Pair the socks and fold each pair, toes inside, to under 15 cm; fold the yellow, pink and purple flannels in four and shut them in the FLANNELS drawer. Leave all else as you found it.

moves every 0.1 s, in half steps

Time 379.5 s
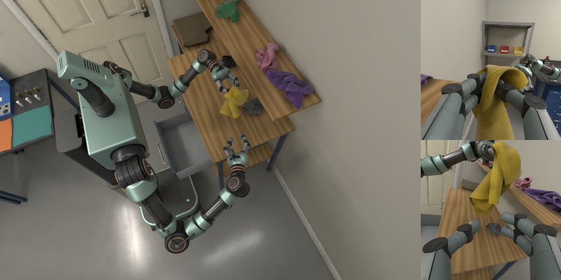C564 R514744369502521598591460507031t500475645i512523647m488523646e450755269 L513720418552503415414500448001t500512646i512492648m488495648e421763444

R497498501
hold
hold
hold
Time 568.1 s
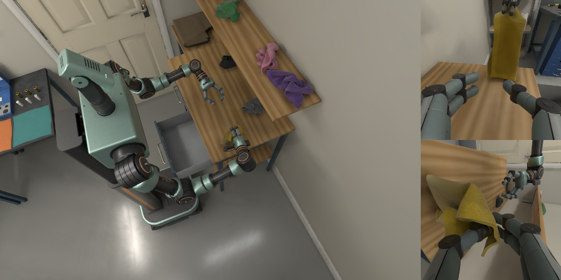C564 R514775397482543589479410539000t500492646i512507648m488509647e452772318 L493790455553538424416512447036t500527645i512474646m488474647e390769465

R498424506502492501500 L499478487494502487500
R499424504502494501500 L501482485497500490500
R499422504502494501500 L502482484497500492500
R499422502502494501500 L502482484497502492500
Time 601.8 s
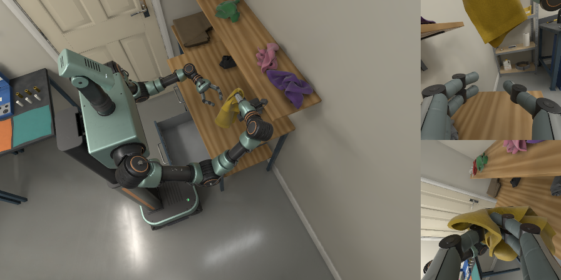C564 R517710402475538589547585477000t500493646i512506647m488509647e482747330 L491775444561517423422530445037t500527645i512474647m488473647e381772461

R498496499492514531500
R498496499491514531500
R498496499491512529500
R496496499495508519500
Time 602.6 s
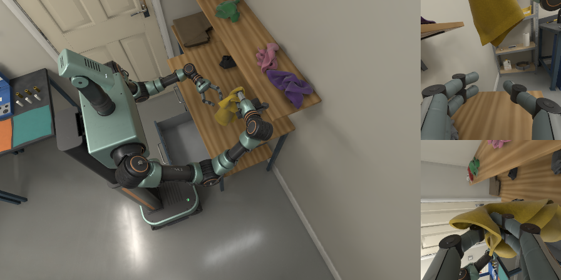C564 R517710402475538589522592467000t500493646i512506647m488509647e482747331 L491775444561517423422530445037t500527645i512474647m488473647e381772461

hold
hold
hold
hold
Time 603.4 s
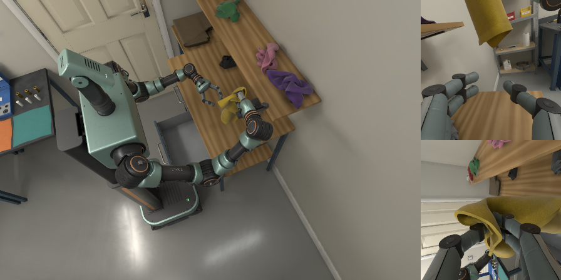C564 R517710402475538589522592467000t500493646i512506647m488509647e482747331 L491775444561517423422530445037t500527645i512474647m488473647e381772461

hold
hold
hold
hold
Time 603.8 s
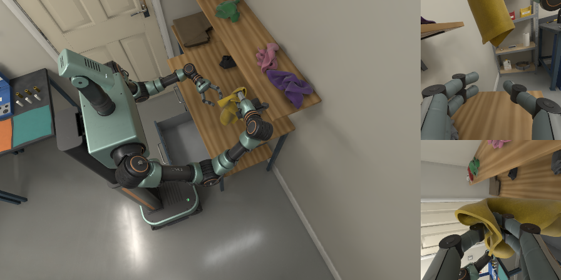C564 R517710402475538589522592467000t500493646i512506647m488509647e482747331 L491775444561517423422530445037t500527645i512474647m488473647e381772461

hold
hold
hold
hold
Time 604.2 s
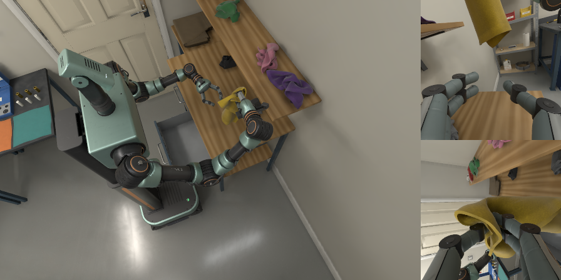C564 R517710402475538589522592467000t500493646i512506647m488509647e482747331 L491775444561517423422530445037t500527645i512474647m488473647e381772461

hold
hold
hold
hold
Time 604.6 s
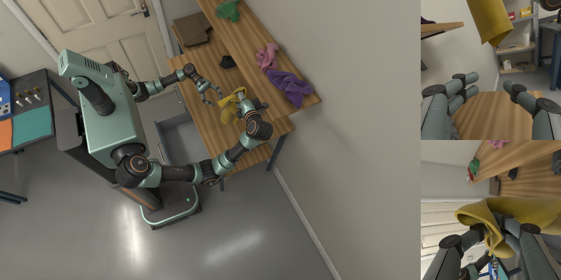C564 R517710402475538589522592467000t500493646i512506647m488509647e482747331 L491775444561517423422530445037t500527645i512474647m488473647e381772461

hold
hold
hold
hold
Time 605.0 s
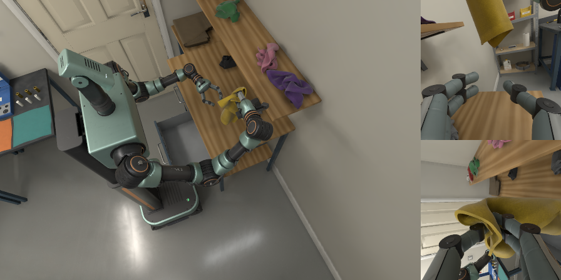C564 R517710402475538589522592467000t500493646i512506647m488509647e482747331 L491775444561517423422530445037t500527645i512474647m488473647e381772461

hold
hold
hold
hold
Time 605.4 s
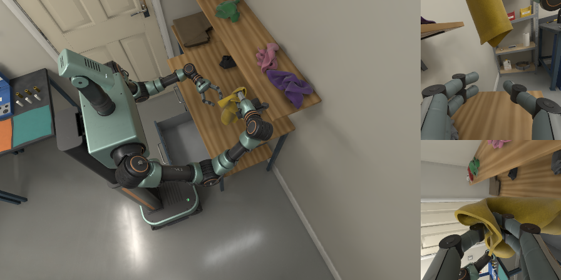C564 R517710402475538589522592467000t500493646i512506647m488509647e482747331 L491775444561517423422530445037t500527645i512474647m488473647e381772461

hold
hold
hold
hold
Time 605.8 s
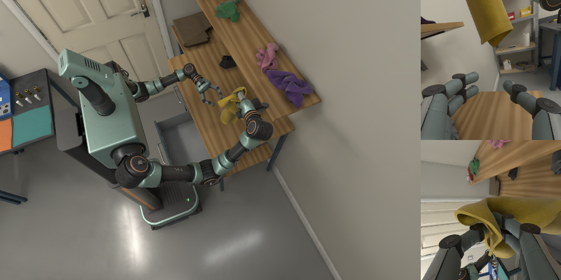C564 R517710402475538589522592467000t500493646i512506647m488509647e482747331 L491775444561517423422530445037t500527645i512474647m488473647e381772461

hold
hold
hold
hold
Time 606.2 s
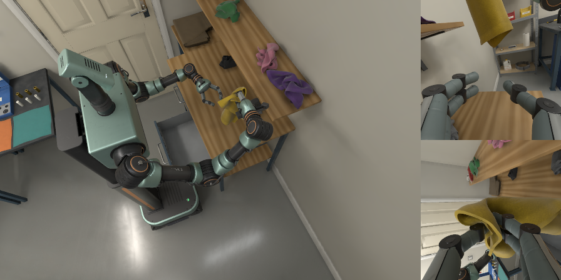C564 R517710402475538589522592467000t500493646i512506647m488509647e482747331 L491775444561517423422530445037t500527645i512474647m488473647e381772461

hold
hold
hold
R501492503500508500500 L502492494495498496500t500502500i500497500m500498500
R503484508500516500500 L506484489488496493500
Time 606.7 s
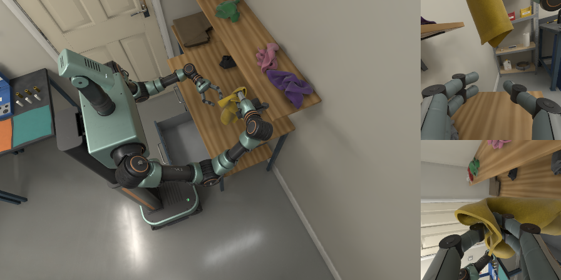C564 R517709402477538590521592467000t500493646i512506647m488509647e482747331 L492774444562516423423530444037t500528645i512473647m488473647e381772461

R503480510500518500500 L509482486483496494500t500502500i500498500
R503480510500518500500 L510482485483498494500
R505480510500520500500 L510482485483498494500
R505480510502520501500 L509482486483496494500
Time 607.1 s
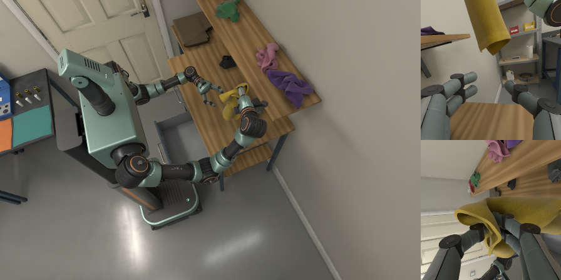C564 R519706405490538592517592464000t500493646i512506647m488509647e481747333 L494771441564504423425526439041t500530645i512471647m488472647e382774457

R505480510502520501500 L509482486484496492500
R503480510500520500500 L509482486484496492500
R503480510500520500500 L510482485483496494500
R503480510500518500500 L509482486483496494500
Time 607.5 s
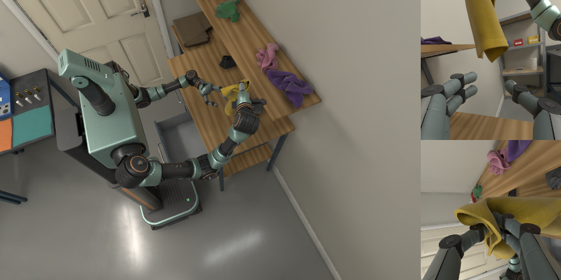C564 R521702407503538593511592462000t500493646i512507647m488509647e480747338 L497767439566491426428522434041t500530645i512471647m488472647e384775453

R505480510500518500500 L509482486483496494500
R504480512500520500500 L510482485484498492500
R504480512500520500500 L508482484484498492500
R503480510500520500500 L509482486485496494500
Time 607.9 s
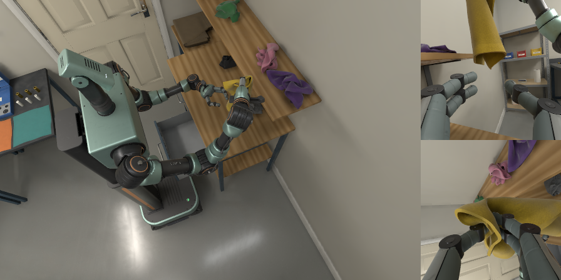C564 R522698410515538591506592461000t500493646i512507647m488509647e478746344 L499763436567479429431518430041t500530645i512471647m488472647e386776448

R503480510500520500500 L509482486483496494500
R503480510500520500500 L509482486483496494500
R504480512500518500500 L508480484484496492500
R504480512500518500500 L510482485483496494500
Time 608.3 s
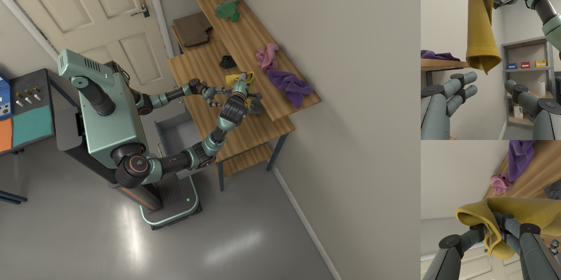C564 R524694412528538588500592460000t500493646i512507647m488509647e475744352 L501759433568467434434512426041t500530645i512471647m488472647e388777443

R504480512500520500500 L510482485483498494500
R503480510500520500500 L509482486486498492500
R500486504 L504488491491498495500
hold
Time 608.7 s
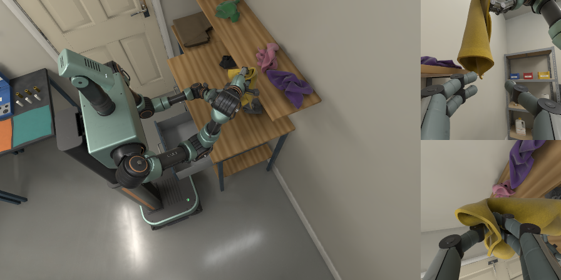C564 R525691415538538584496592461000t500493646i512507647m488509647e472742360 L504756431567458439435508424041t500530645i512471647m488472647e390777438

L499498497
hold
hold
hold
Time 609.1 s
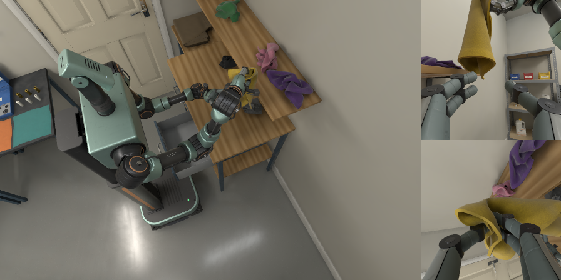C564 R525691414538538584496592460000t500493646i512507647m488509647e472741360 L504756431567458439436508424041t500530645i512471647m488472647e390777438

hold
hold
hold
hold
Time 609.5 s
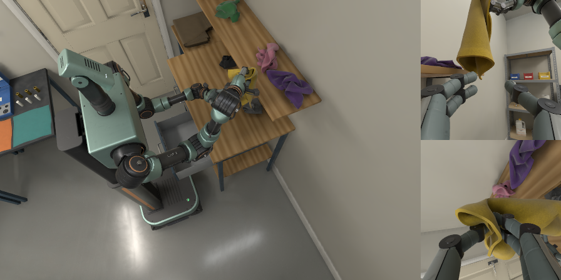C564 R525691414538538584496592460000t500493646i512507647m488509647e472742360 L504756431567458439436508424041t500530645i512471647m488472647e390777438

hold
hold
hold
hold
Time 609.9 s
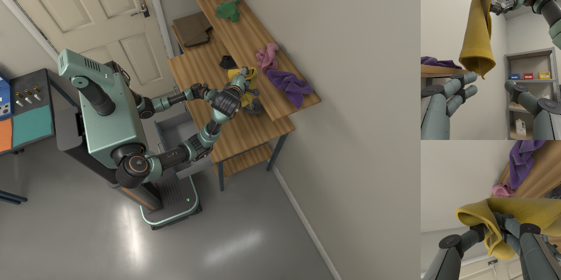C564 R525691414538538584496592460000t500493646i512507647m488509647e472742360 L504756431567458439436508424041t500530645i512471647m488472647e390777438

hold
hold
hold
hold
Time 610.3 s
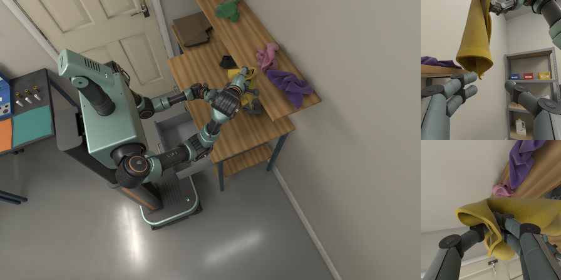C564 R525691414538538584496592460000t500493646i512507647m488509647e472742360 L504756431567458439436508424041t500530645i512471647m488472647e390777438

hold
hold
hold
hold
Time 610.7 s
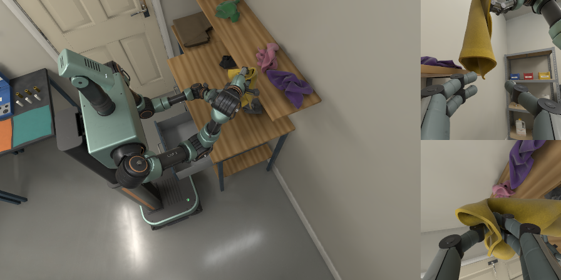C564 R525691414538538584496592460000t500493646i512507647m488509647e472742360 L504756431567458439436508424041t500530645i512471647m488472647e390777438

hold
hold
hold
hold
